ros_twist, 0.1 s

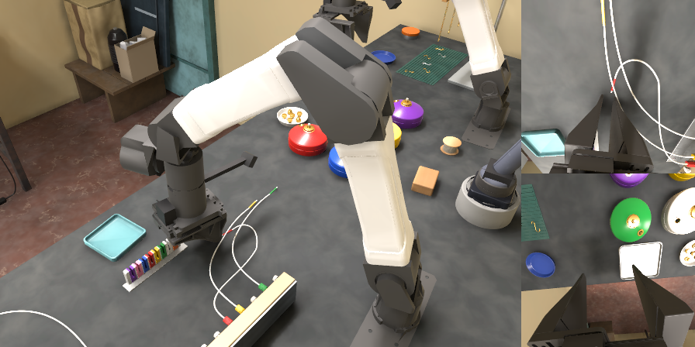R 399 -291 119, -9 5 -100, 4 100 4, 75. L 382 328 14, 0 3 -100, -94 34 1, 17. Camera 14 746 625, 41 -64 -65, -84 -54 0

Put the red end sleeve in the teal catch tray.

right_twist: {linear: {x: 0.000, y: 0.000, z: 0.000}, angular: {x: 0.00, y: 0.00, z: 0.00}}
right_gripper: {position: 0.075}
left_twist: {linear: {x: -0.037, y: -0.076, z: 0.003}, angular: {x: 0.00, y: -0.01, z: -0.10}}
left_gripper: {position: 0.017}
